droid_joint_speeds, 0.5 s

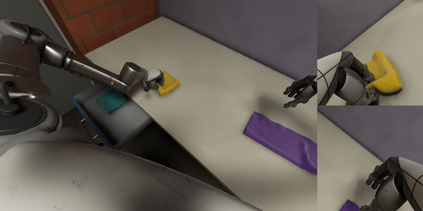R joints 71 87 -74 117 -118 57 -108, 571 -325 1016, 3 10 -99, 98 -20 1, 46, tips 14 20 134, 25 82 135, 6 82 135, -11 82 131. L joints 57 69 -99 117 -5 -36 96, 581 215 845, 16 -8 -98, -89 41 -18, 8, tips 17 -40 133, 25 -63 135, 7 -65 135, -11 -61 132. Torso joints 747. Base. Head 22 58. Camera 118 25 1431, 49 20 -85, 37 -93 0

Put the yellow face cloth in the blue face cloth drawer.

[0.00, 0.00, 0.00, 0.00, 0.00, 0.00, 0.00, 0.56, 0.000, 0.000, 0.000, 0.000, 0.000, 0.000, 0.000, 0.000, 0.000, 0.000, 0.000, 0.000, -0.02, 0.06, 0.01, 0.06, -0.02, 0.00, 0.00, 1.00, 0.002, -0.002, -0.001, -0.001, 0.002, 0.001, 0.000, 0.000, 0.000, 0.000, 0.000, 0.000, 0.000, 0.000, 0.000, 0.000, 0.00, 0.00]
